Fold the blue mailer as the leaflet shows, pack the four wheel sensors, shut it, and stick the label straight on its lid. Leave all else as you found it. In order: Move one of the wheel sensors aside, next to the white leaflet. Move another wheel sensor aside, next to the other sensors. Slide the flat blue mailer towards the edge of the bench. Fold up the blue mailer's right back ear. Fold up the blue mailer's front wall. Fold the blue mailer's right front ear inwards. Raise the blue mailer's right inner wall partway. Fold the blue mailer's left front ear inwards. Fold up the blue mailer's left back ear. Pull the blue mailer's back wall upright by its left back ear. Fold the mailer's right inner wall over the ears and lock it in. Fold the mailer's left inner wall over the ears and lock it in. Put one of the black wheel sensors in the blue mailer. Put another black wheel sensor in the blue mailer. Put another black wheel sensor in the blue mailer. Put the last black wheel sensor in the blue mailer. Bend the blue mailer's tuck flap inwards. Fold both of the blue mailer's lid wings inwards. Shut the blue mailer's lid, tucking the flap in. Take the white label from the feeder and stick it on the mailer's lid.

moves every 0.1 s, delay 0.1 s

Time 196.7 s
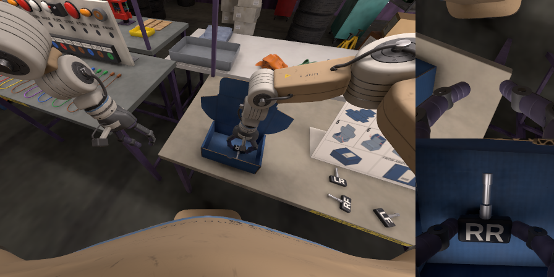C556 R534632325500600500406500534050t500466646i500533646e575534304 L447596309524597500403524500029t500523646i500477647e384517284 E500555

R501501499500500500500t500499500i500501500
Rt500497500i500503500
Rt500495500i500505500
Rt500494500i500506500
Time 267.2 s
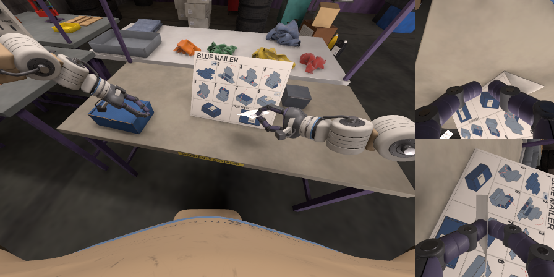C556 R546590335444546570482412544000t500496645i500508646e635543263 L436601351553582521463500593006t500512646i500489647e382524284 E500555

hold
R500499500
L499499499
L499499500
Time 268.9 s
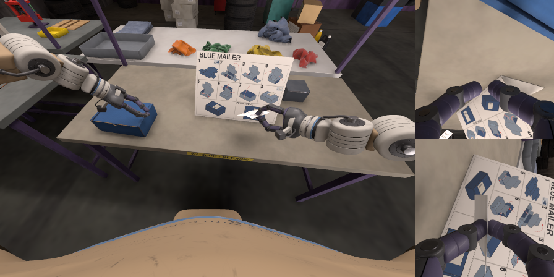C555 R545590335444545569482412543000t500496645i500508646e635543263 L436601351553582522462500593006t500512646i500489647e381524284 E500555

B495561462
B495566459
B495567458
B494571456
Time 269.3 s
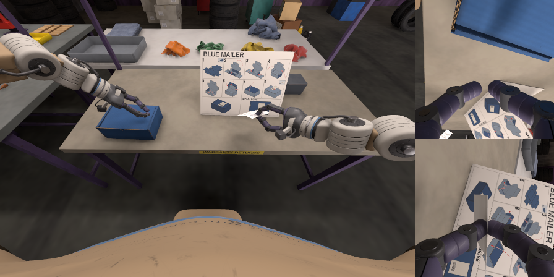C555 R546590335444545569482412543000t500496645i500508646e635543263 L436601351553582522462500593006t500512646i500489647e381524284 E500555

B494572456
B494574454
B495573455
B495572456
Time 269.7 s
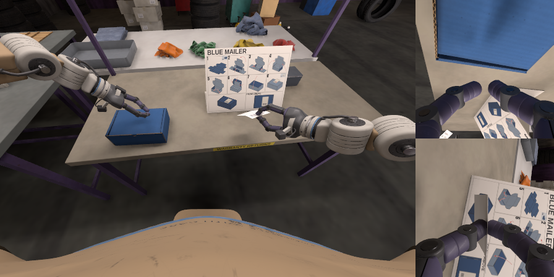C555 R546590335444545570482412543000t500496645i500508646e635543263 L436601351553582522463500593006t500512646i500489647e381524284 E500555

B495570457
B495567458
B495565459
B495560463
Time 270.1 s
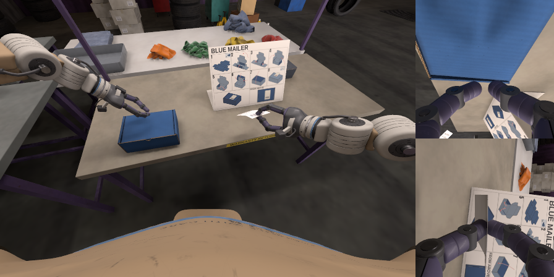C555 R546590335444545570482412544000t500496645i500508646e635543263 L436601351553582521463500593006t500512646i500489647e381524284 E500555

B495556466
B495552468
B496546471
B496540475
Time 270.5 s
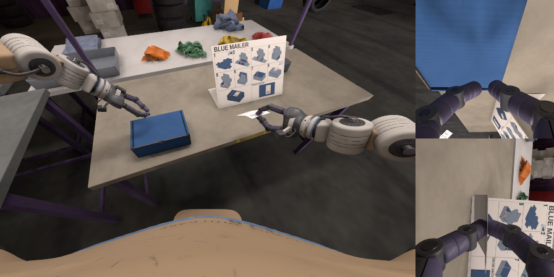C555 R546590335444545570482412543000t500496645i500508646e636543263 L436601351553582521463500593006t500512646i500489647e382524284 E500555

B497533479
B497527483
B498520488
B499512493
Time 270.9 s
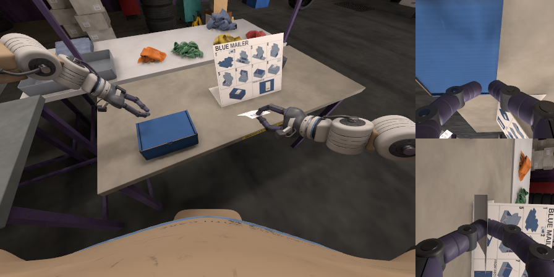C555 R546590335444545570482412543000t500496645i500508646e636543263 L437601351553582522463500593006t500512646i500489647e382524284 E500555

hold
hold
hold
hold
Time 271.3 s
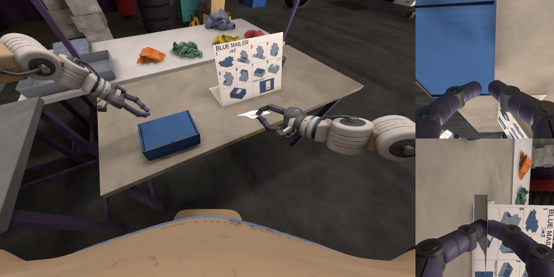C555 R546590335444545570482412544000t500496645i500508646e636543263 L436601351553582522463500593006t500512646i500489647e382524284 E500555

hold
R473500500 L496498495500499500500
R446501502 L494498491
R432501502 L494499493500499500500
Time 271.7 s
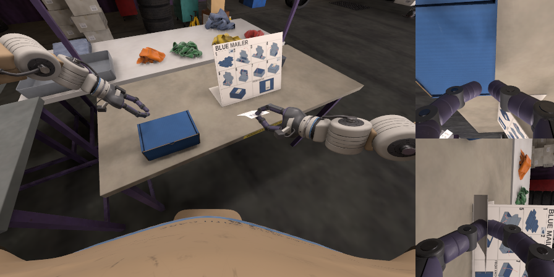C555 R542591336444545569482412543000t500496645i500508646e633544267 L436600351553582522462500593006t500512646i500489647e381524284 E500555

R433500501500500500500e448505556
R435500500 L500498498
R435500499500499500500
R436501499e436504534
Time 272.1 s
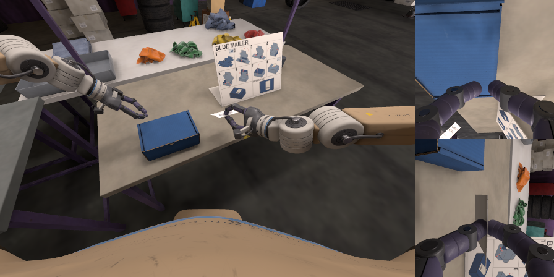C556 R514591337444545569482412544000t500496645i500508646e612548290 L435601349553582522461500592006t500512646i500489647e379524281 E500555

R436502500e433505526
R436505502e434508518
R437506503e437511510
R437509503500499500500e437510504
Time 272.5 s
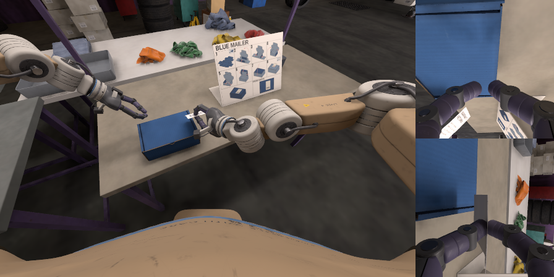C556 R486593337444545569482412543000t500496645i500508646e584550301 L435600349553582522461500592006t500512646i500489647e380524281 E500555

R442511504e443508499
R466514499e465506497
R491516494
R505517492
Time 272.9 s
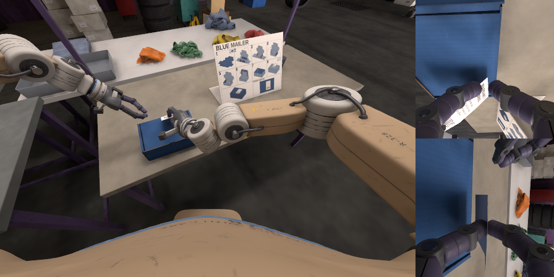C556 R464598339443546569482412544000t500496645i500508646e562554301 L435600349553582522461500592006t500512646i500489647e380524281 E500555

R506516492
R505517491
R504516491
R503509494
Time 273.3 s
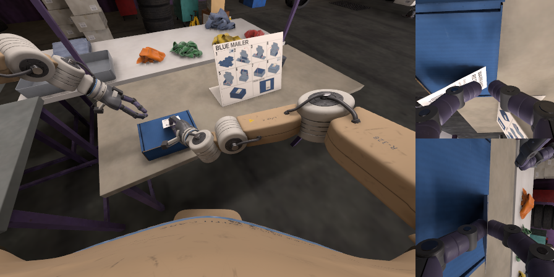C556 R465606336443546569482412543000t500496645i500508646e562556301 L435600349553582522461500592006t500512646i500489647e380524281 E500555

hold
hold
hold
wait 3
R502499499
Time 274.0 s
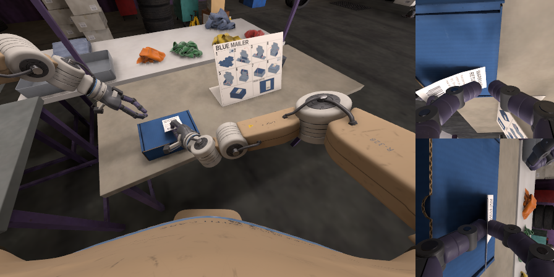C556 R466608334443546568482412543000t500496645i500508646e562557301 L435600349553582522461500592006t500512646i500489647e380524281 E500555

hold
hold
hold
R499498500 L517503501
R497498501t500509496i500481490 L533509503
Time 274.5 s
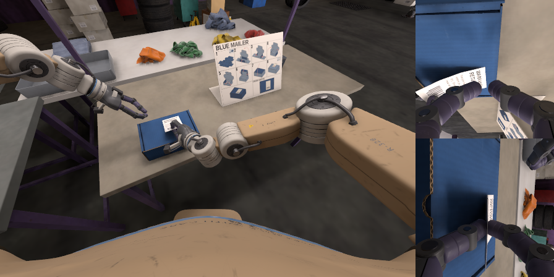C556 R466609334443546568482412543000t500496645i500508646e562557301 L435600349553582522461500592006t500512646i500489647e380524281 E500555

R498499500 L540513503
L538513504
L533515504
L527518505
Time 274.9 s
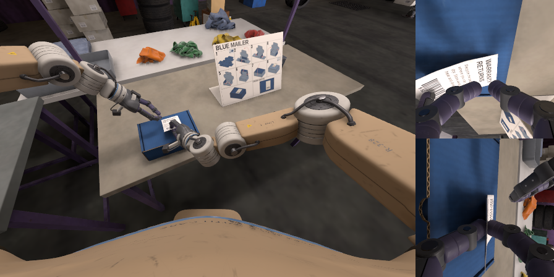C556 R465609335443546568482412543000t500496645i500507646e561557300 L449606351553582522461500592006t500512646i500489647e387527288 E500555

L515516503
L506514500
L501511498
L500510498
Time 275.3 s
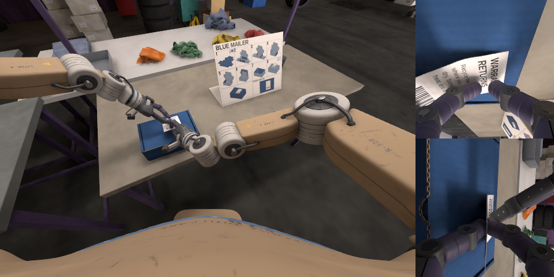C556 R465609335443546568482412543000t500496645i500507646e561557300 L457613352553582522461500592006t500512646i500489647e392532292 E500555

L500507498
hold
L500506498
Lt500503502
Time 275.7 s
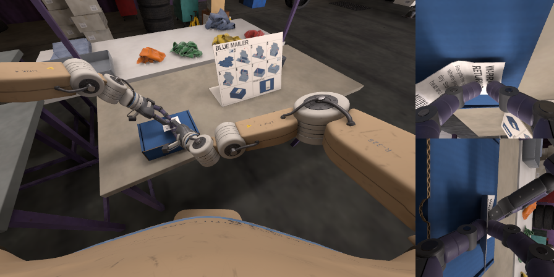C555 R465609335443546568482412543000t500496646i500507646e561557301 L457614353554581523461499592004t500510645i500489646e392533293 E500555

Rt500508496i500486493
Rt500503499i500495498 L500507498t500504502
Rt500499500i500501500 L500508498
Rt500497500i500503500 Lt500505503
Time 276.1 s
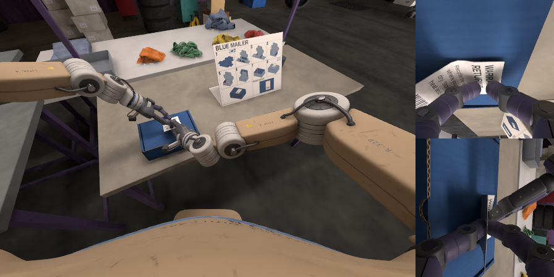C555 R464609335443546568482412543000t500495646i500508646e561557301 L457614353554581523461499592004t500509645i500488646e392533293 E500555

Rt500495500i500505500
R502499498t500488500i500508500 Lt500506503
R503499495t500488500i500505500 Lt500507503
R503498494t500490499i500503500 Li500502500
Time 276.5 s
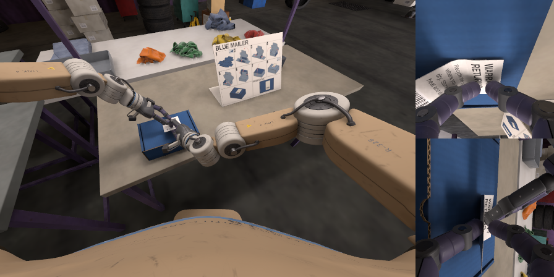C555 R465609335443546568482412543007t500489646i500513646e561557301 L456614354554581523461499592004t500509645i500488646e392533293 E500555

R504498493t500496499e501497501 Lt500508504
R504498491 Lt500509504
R504498489t500503498
R506498484t500505498 Lt500510504
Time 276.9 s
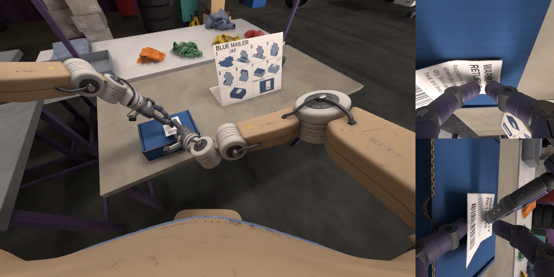C555 R466609334443545569482412543022t500476647i500515646e561556301 L457614353554581523461500592004t500508645i500488647e392533293 E500555

R507498480t500506498 Lt500511504i500503500
R505498483t500507498 Lt500512505
Rt500506498 Lt500511504
Rt500505498
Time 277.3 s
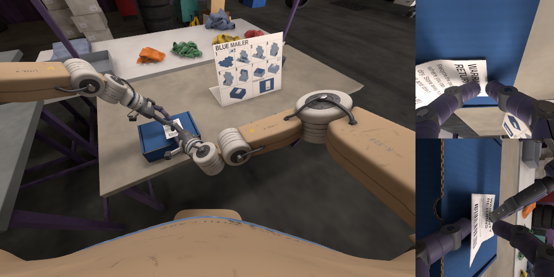C555 R467609329443545569482411543018t500481646i500515646e562556301 L457614353554581522462500592003t500509645i500489646e392533293 E500555

Rt500503499 Lt500512504i500500501
Rt500502500 Lt500513504
L498508498
Rt500500501 Lt500514505i500497502
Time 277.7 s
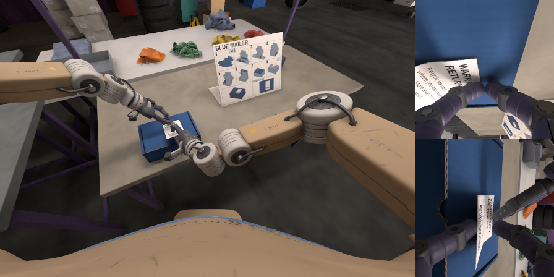C555 R467609328443545568482412543013t500485644i500515646e562557301 L457614354554581523462500592000t500509645i500493646e392534293 E500555

R500499500 Li500496502
Rt500499501 Lt500515505i500495502
Li500494502
Rt500499501 Lt500516505
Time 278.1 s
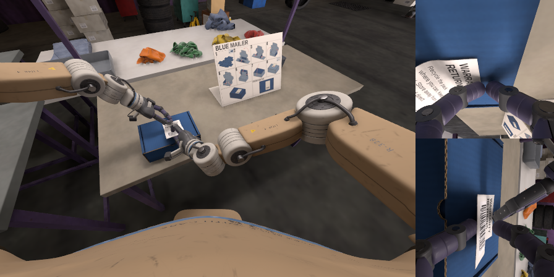C555 R467609329443546568482412543013t500485645i500515646e562557302 L457614354554581523462499592000t500509645i500493646e392534294 E500555

Rt500499501 Li500493503
Rt500499500 Lt500517505i500492503
Rt500499500
Rt500499500 Li500491503
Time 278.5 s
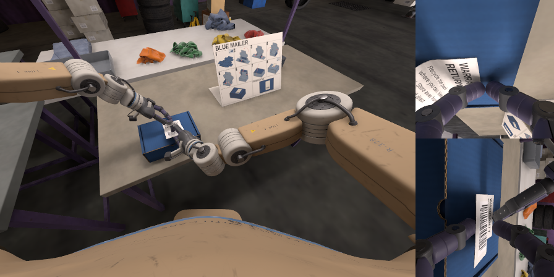C555 R467609329443546568482412543014t500484646i500515646e562557302 L457614354554581523462499592000t500509645i500493646e392534294 E500555

Rt500499500 Lt500517505i500490503
R499499502 Lt500517505i500490503
R498500506 Li500490503
R498500506i500496500 Li500490503
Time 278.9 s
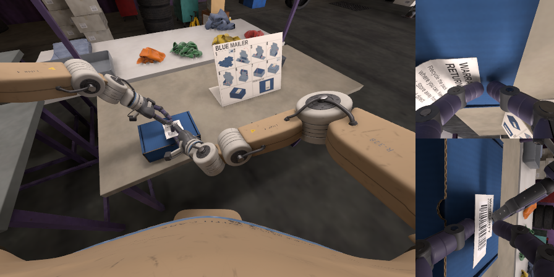C555 R467609329443545568482412543015t500483646i500515646e562557302 L457614354554581523462499592002t500510645i500491646e392534294 E500555

Li500490503
R500499500i500496500 Li500490503
Ri500496500
Ri500496500
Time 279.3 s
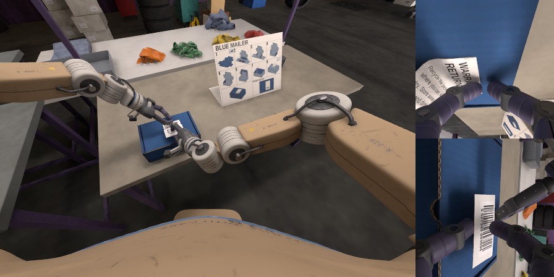C555 R466609331443546568482412543012t500483646i500512646e562557301 L457614354554581523462499592004t500511645i500490646e392534293 E500555

Ri500496500 Li500490504
Ri500496500
Ri500496500
Rt500503499i500498499 Lt500515505
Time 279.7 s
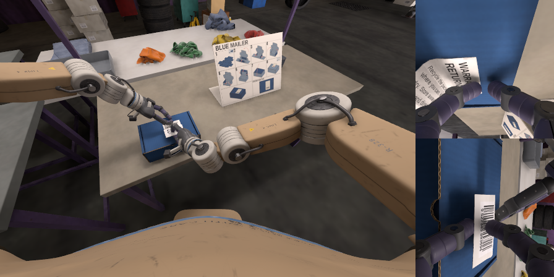C555 R466609331443546568482412543008t500483646i500508646e562557301 L457614354554581523462499592006t500512645i500489646e392534293 E500555

Rt500507497i500493496 Lt500514505
Rt500511496i500487493 L498509498
Rt500511496i500486492 Lt500512504i500494502
Rt500509497 Lt500511504i500495502
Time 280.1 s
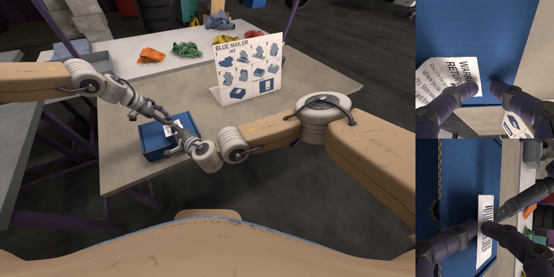C555 R466609331443545568482412543000t500488644i500503644e562557302 L457614354554581523462500592011t500513646i500486648e392534294 E500555

Ri500485493 Li500496502
Rt500508497 Lt500510504i500497502
Lt500510503i500498501
Ri500485492 Lt500509503i500499501
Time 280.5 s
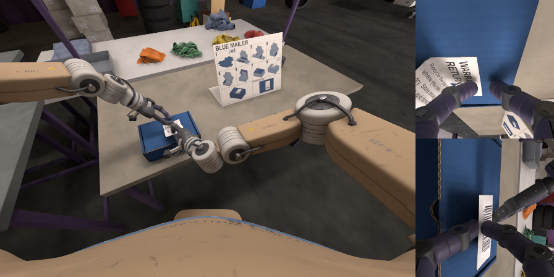C555 R466609331443545568482412543000t500489644i500503644e562557302 L457614354554581523462500592011t500513647i500485648e392534294 E500555

Rt500509496 Li500500501
hold
Lt500508503i500501501
Lt500508502i500502500
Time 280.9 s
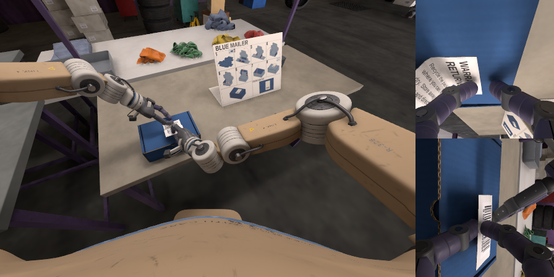C555 R466609331443545569482412543000t500489644i500503644e562557302 L457614354554581523462500592011t500513647i500485648e392534294 E500555

L498506499t500507502
L498499499i500503500
L496490498t500506502i500503500e500491498
L496480496t500503501i500503499e495485497
L497478495t500496499i500501499e495486496
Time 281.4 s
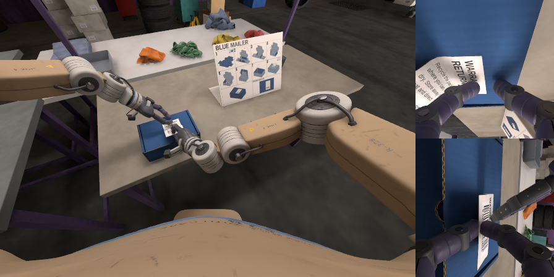C556 R467609330443546568482412543000t500489644i500502644e562557301 L456613353553582522461500592014t500518648i500488648e392532292 E500555

L499488496t500494498
Lt500494498
hold
hold
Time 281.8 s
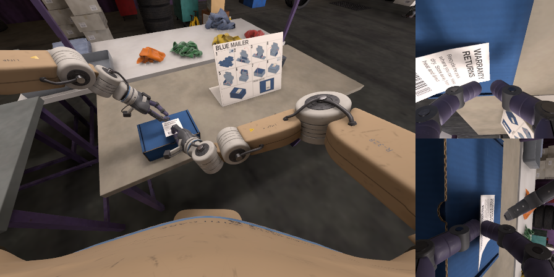C556 R467609330443546568482412543000t500490644i500502644e562557301 L455608352553582522461500592008t500513647i500489647e391528291 E500555

L490501489500499500500
R500498499 L479503481500498500500
R497493502495500498500 L473505477500498500500
R496488506490500495500e502513496 L475506478500498500500
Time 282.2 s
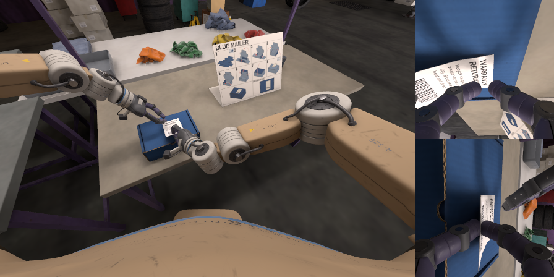C556 R466609330443546568482412543000t500490644i500502644e562557300 L450609348553582523460500592006t500512646i500489647e385529287 E500555

R499486510488500494500 L485508486
R498487510487500494500 L496509495
R498489511487500494500 L501510499
R497489509488500494500 L501510499
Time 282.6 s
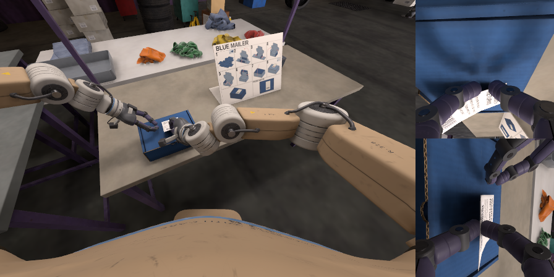C555 R465605334447560560475421557000t500490644i500502644e561561299 L444613343552582524458500591006t500512646i500489647e380531283 E500555

R498492504492500496500 L501506498
hold
hold
hold
